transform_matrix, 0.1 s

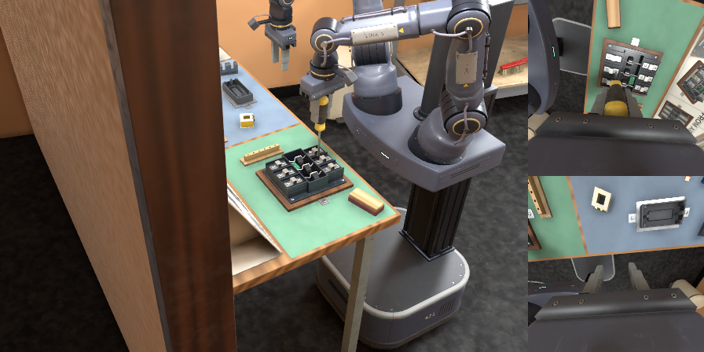R 340 -290 1028, 0 0 -100, 0 -100 0, 45. L 417 54 1064, 0 0 -100, 99 15 0, 29. Base. Camera 1146 1092 1915, -36 -67 -64, -88 48 0
right matrix: 1.000 0.004 -0.001 0.340 0.004 -1.000 0.002 -0.290 -0.001 -0.003 -1.000 1.028; gripper: 0.045
left matrix: -0.146 0.989 -0.002 0.417 0.989 0.146 -0.001 0.054 0.000 -0.002 -1.000 1.064; gripper: 0.029
base: 0.000 0.000 0.000

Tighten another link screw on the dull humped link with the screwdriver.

right matrix: 1.000 0.004 -0.001 0.339 0.004 -1.000 0.003 -0.290 -0.001 -0.003 -1.000 1.028
left matrix: -0.184 0.983 -0.004 0.417 0.983 0.184 0.000 0.055 0.001 -0.003 -1.000 1.065; gripper: 0.000
